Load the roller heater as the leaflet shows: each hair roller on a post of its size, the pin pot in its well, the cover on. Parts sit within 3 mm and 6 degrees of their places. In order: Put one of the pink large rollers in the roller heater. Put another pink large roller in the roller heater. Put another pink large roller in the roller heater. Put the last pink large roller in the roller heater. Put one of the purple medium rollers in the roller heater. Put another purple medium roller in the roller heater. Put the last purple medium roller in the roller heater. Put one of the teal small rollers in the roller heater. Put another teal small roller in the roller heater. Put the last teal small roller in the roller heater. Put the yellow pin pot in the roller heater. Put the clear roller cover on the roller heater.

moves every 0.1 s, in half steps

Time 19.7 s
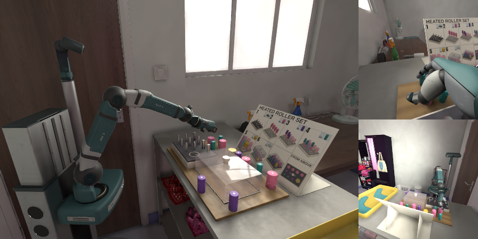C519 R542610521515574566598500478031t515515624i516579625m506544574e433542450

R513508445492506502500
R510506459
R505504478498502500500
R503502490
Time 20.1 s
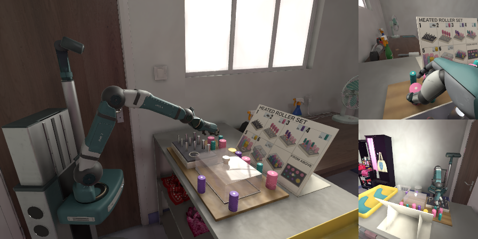C519 R543612512516576562597500475031t515515624i516579625m506544574e433542448

hold
hold
R502516498t500502500i500499500
R502530498t500506500i500494500
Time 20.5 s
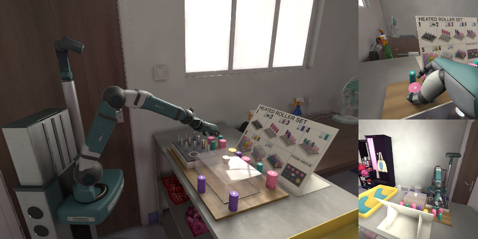C519 R544613512516577562597500475031t515515624i516579625m506544574e433542448

R502534500500500500500i500490500
R500522500i500495500
R500512500t500503500i500495500
Rt500501500
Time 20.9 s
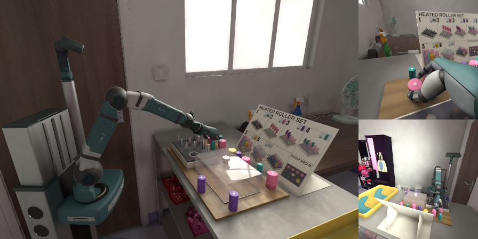C519 R544618512516577562597500475023t515520624i516572626m506544574e435543448

Rt500506499i500492498m500500498
Rt500511498i501488497m500500497
R500496500t500512498i501487497m500500497
R498474500t500513498m500500497
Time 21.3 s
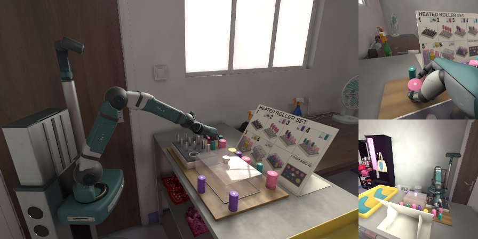C519 R544618512516577562597500475021t515520624i515570625m506544571e435543448

R496446500t501513498m500500497
R486420503500498500500m500500497
R472408505i501487497m500500497
R452410508500494500500
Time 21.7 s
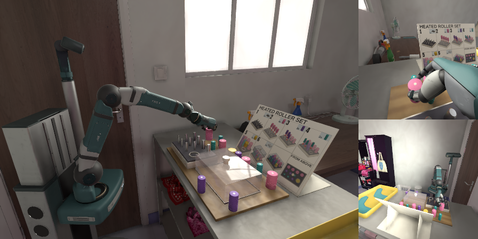C519 R540602512515576563597500476021t515521624i515570625m506544568e429540446

R434422511500492500500i502487497m500500497
R421448516500490500500
R419472518500490500500m500500497
R433496517500490502500
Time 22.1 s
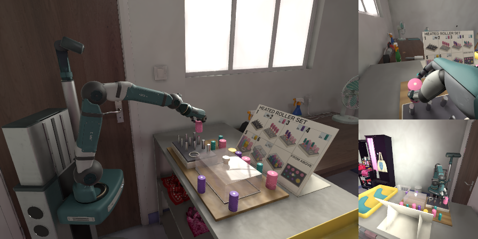C519 R525592515512576564598500483021t515521624i515570625m506544565e416536441

R455508512
R476510509500496500500m500501498
hold
hold
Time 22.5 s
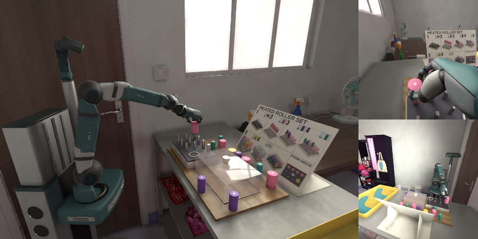C519 R520594517510576564599500485022t515521624i515570625m506545562e413535440

hold
R500502500
R500504502
R500506502
R500510502
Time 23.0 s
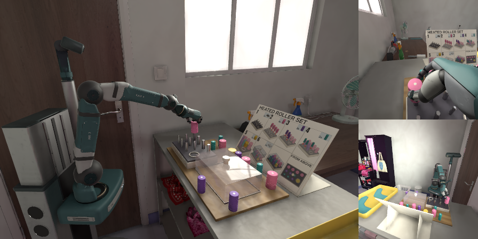C519 R520594517510576564599500485022t515521624i515570625m506545562e413535440

R500512500
R500512500
R500508500
hold
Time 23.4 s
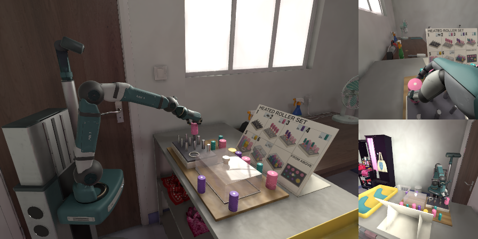C519 R520597517510576564599500485022t515521624i515570625m506545562e414535440

hold
hold
R500514500
R500532500
R502544500
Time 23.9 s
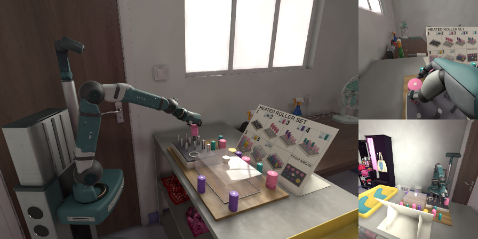C519 R520599517510576564599500485022t515521624i515570625m506545562e415535441

R502546498t501510498i501491498
R500536498t500503500i500497500
R500524498t500499500i500501500
R500508500t500497500i500503500
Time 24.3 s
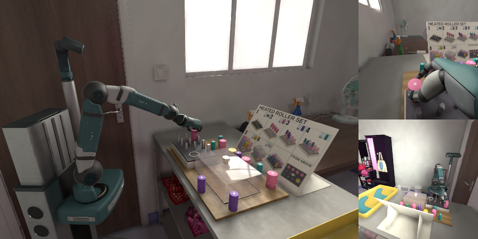C519 R520607517510576564599500485023t515520624i515571625m506545562e417536442

Rt500496500i500504500
hold
Rt500498500i500503500m500499502
R500496500m500499506
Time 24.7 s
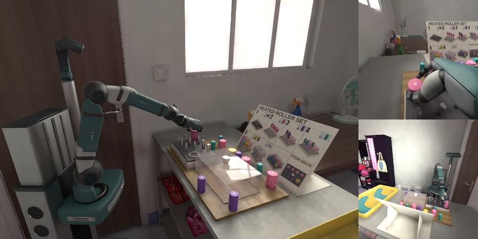C519 R521608517510576564599500485028t515516624i515576625m506544563e417536442

R504472498t500501500m500500507
R512448495500504502500t500498500i500503500m500501507
R529442486502508504500i500503500m500500506
R551458477504514506500
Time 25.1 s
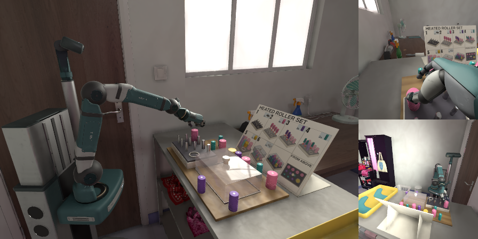C519 R525598515511576564598502481031t515515624i515578625m506544572e416536441

R575486470507520510500m500499503
R590510461509524510500
R596530459509524510500m500500501
R596540457509524510500
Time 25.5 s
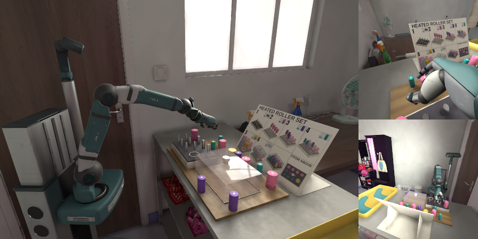C519 R542601508516573566593510466032t515515624i515579625m506543574e427539444

R590548459509524510500
R582550462508520508500
R561546471506516504500
R539538478504510502500
